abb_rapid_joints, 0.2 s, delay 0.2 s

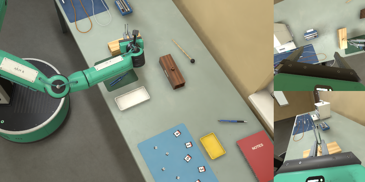R joints 62 15 -60 51 -57 76 -86, 705 21 128, -23 90 -37, 97 25 0, 14. L joints 93 38 -82 82 -89 101 -136, 678 239 289, 0 0 -100, 0 -100 0, 110. Torso joints 628. Camera 728 -947 1377, 2 46 -89, 100 1 3
T_ROB_R: MoveAbsJ [61.7,14.6,-60.0,51.0,-56.9,75.5,-86.3], vmax, fine, tool0;
T_ROB_R: g_MoveTo 14.1;
T_ROB_L: MoveAbsJ [93.5,37.6,-81.7,81.7,-88.9,100.6,-135.6], vmax, fine, tool0;
T_ROB_L: g_MoveTo 110.0;
Set_torso [628.4];

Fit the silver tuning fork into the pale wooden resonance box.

T_ROB_R: MoveAbsJ [60.8,14.5,-60.2,51.5,-57.2,74.8,-86.5], vmax, fine, tool0;
T_ROB_R: g_MoveTo 0.0;
